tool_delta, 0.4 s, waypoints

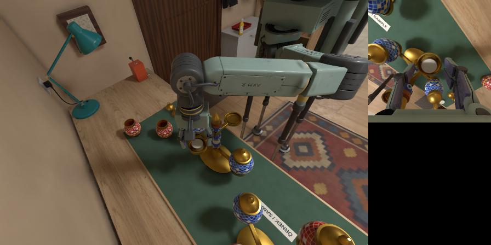R -23 446 308, 0 100 0, -99 0 13, 67. Base. Camera 664, -11 75 65, 99 14 0

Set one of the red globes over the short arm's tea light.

R471557483500500495500 B500500500
